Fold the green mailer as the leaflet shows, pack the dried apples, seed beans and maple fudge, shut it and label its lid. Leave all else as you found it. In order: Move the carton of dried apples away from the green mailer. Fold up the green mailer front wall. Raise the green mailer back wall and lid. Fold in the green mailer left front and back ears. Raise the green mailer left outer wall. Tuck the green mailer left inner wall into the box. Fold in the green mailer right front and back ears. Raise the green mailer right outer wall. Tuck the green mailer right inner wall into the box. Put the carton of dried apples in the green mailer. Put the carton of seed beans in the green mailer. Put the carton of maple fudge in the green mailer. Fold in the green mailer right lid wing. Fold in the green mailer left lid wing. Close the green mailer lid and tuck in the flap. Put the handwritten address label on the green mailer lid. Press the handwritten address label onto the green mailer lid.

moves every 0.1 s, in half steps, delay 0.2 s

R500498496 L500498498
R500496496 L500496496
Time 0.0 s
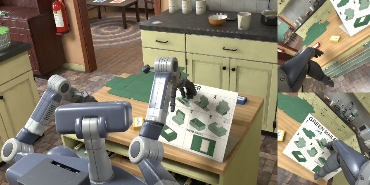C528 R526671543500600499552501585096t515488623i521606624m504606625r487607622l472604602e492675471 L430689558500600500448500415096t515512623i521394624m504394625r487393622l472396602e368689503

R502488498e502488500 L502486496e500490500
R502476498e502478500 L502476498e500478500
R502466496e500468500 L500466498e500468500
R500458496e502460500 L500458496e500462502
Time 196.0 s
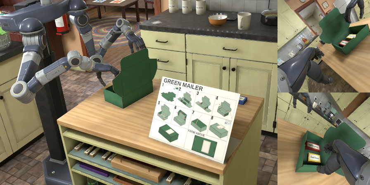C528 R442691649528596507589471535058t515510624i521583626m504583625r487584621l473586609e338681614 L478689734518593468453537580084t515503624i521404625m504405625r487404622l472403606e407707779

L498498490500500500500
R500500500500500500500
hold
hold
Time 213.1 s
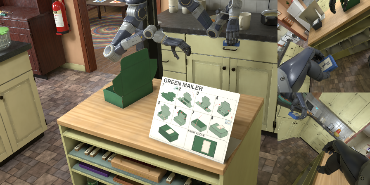C528 R545688712538592488587460472058t515510624i521583626m504583625r487584621l473586609e438688745 L622690758500600500530500595045t515484625i521424625m504424625r488424622l472426609e611692831

B453472535
B457475532
B462478528
B467481524
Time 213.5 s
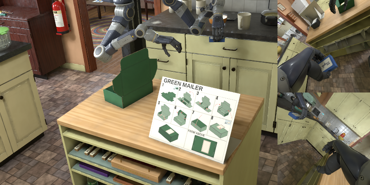C528 R533688726539592492590460482058t515510624i521583626m504583625r487584621l473586609e423688747 L604690781500600500519500598045t516484625i521424626m504424625r488424622l472428609e585692852

B473484520
B479488516
B485492511
B491495507
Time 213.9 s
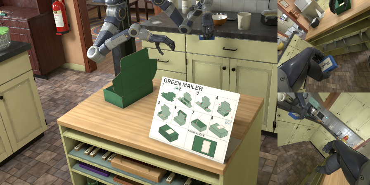C528 R524688735540592495591460489058t515510624i521583626m504583625r487584621l473586609e413688747 L591690795500600500511500599045t516484625i521424626m504424625r488424622l472428609e566692864

B496497503
B495493501
B489485501
B481475502
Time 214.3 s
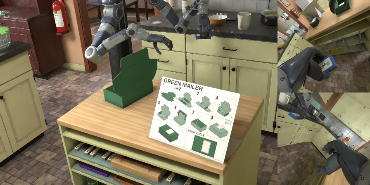C528 R522688737540592496591460492058t515510624i521583626m504583625r487584621l473586609e410688746 L587690799500600500509500600045t516484625i521424626m504424625r488424622l472428609e561692868

B474466503
B469458504
B465453504
B463450504
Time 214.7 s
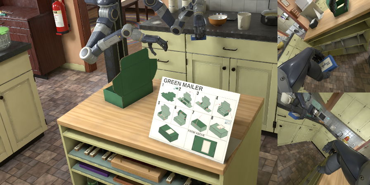C528 R508688735540592496591460492058t515510624i521583626m504583625r487584621l473586609e392688742 L573690796500600500508500600045t516484625i521424626m504424625r488424622l472428609e542692865

B462449504
B463449505
B465452505
B468457504
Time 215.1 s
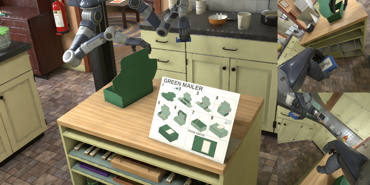C528 R485688729540592497592460493058t515510624i521583626m504583625r487584621l473586609e373688737 L550690792500600500507500600045t516484625i521424626m504424625r488424622l472428609e522692861

B473463503
B479471502
B485480502
B492490501
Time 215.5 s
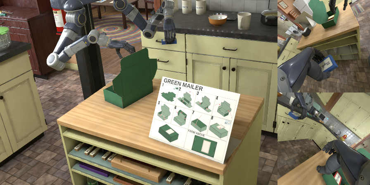C528 R463688724540592497591460494058t515510624i521583626m504583625r487584621l473586609e351688730 L526689787500600500506500600045t516484625i521424626m504424625r488424622l472428609e498692856

B499494499
B504488496
B507475492
B510463488
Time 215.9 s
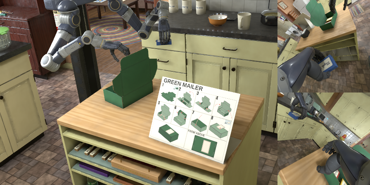C528 R457688722540592497592460495058t515510624i521583626m504583625r487584621l473586609e345688727 L520689786500600500506500600045t516484625i521424626m504424625r488424622l472428609e491692854

B513453484
B515445482
B516440481
B516439480
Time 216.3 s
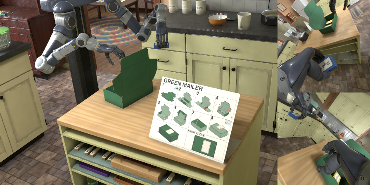C528 R445688702540592496591460491058t515510624i521583626m504583625r487584621l473586609e331688710 L511690763500600500510500600045t516484625i521424626m504424625r488424622l472428609e484692829

B516441480
B515445482
B513452484
B510461487
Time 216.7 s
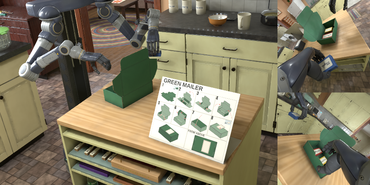C528 R429688678539592494591460486058t515510624i521583626m504583625r487584621l473586609e318688694 L499690735500600500515500599045t516484625i521424626m504424625r488424622l472428609e476692806

B507472491
B504485495
hold
hold
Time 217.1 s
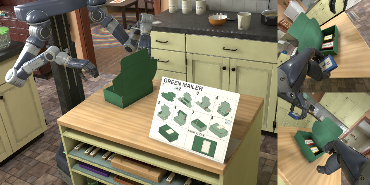C528 R416688659539592493590460482058t515510624i521583626m504583625r487584621l473586609e306689681 L487690714500600500519500598045t516484625i521424626m504424625r488424622l472428609e468692786

hold
hold
hold
hold
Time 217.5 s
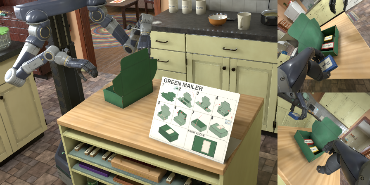C528 R416688660539592492590460482058t515510624i521583626m504583625r487584621l473586609e305689680 L487690714500600500519500598045t516484625i521424626m504424625r488424622l472428609e468692785

hold
hold
L486506462500516500500
L470514419500532500500
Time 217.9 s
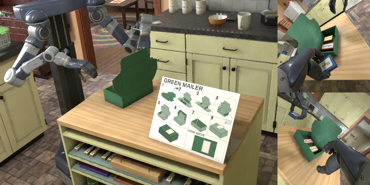C528 R415688659539592492590460482058t515510624i521583626m504583625r487584621l473586609e305688680 L487690713500600500519500598045t516484625i521424626m504424625r488424622l472428609e468692785

L463516400500538500500
L463516403500538500500
L463516406499538499500
L464516407497538500500
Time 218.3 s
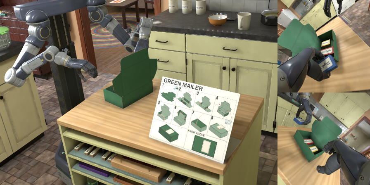C528 R415688659539592492590460482058t515510624i521583626m504583625r487584621l473586609e305688680 L482692699500600500538500593045t516484625i521424626m504424625r488424622l472428609e471688777

L467518410497536500500
L470526416497532500500
L479554447499520499500
L491578480499508499500
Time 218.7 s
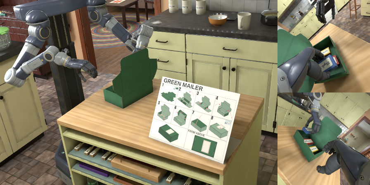C528 R415688659539592492590460482058t515510624i521583626m504583625r487584621l473586609e305688680 L475696679500600500562500578045t516484625i521424626m504424625r488424622l472428609e473680761

L499570499m500507498l501501500
L502544504
L500518503
hold
